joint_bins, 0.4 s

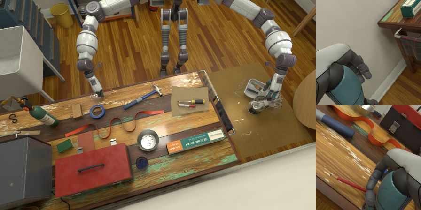R joints 81 76 -61 74 103 -45 -34, 735 -676 31, 0 -1 -100, 94 34 0, 0, tips 24 46 133, 28 67 136, 9 55 81. L joints 90 61 -53 73 77 -57 -6, 868 552 121, 2 -1 -100, -98 21 -2, 50, tips 21 -23 153, 30 -93 154, 6 -93 155. Torso joints 387. Base. Camera 1440 -278 1192, -44 3 -90, 7 100 0

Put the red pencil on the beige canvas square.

136 130 120 130 130 127 129 1 128 128 128 128 128 128 128 128 128 128 128 128 128 128 128 128 108 128 128 128 128 128 128 128 128 128 128 128 128 128
